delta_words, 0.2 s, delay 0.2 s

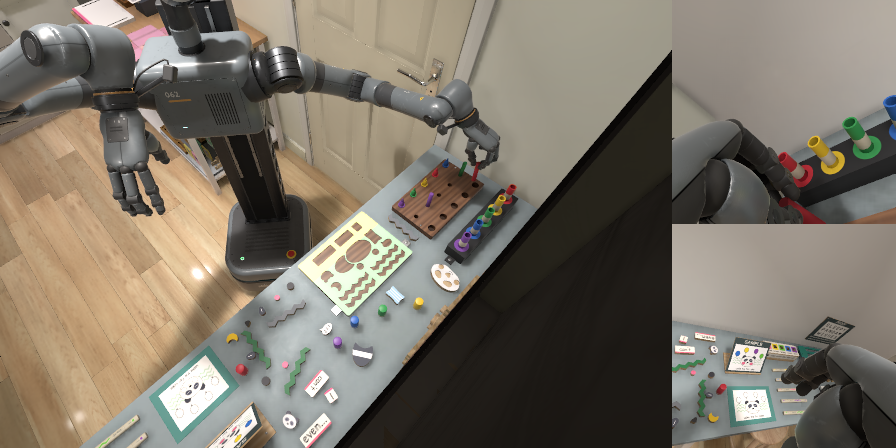R -344 506 410, 0 100 0, 8 0 -100, 96, tips 17 -13 122, 29 106 123, 6 107 125, -18 107 121. L 403 809 709, 11 99 -5, -86 12 50, 5, tips 17 -36 124, 24 -57 125, 6 -58 124, -13 -40 62. Base. Camera 967, -2 85 53, 100 3 0

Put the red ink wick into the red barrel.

R right 0t500500500 L right 70 up 39 near 33 tipnear 4 ccw 6 tipright 9 close 5t501495498i500504499m500501499r500500500 B500500500
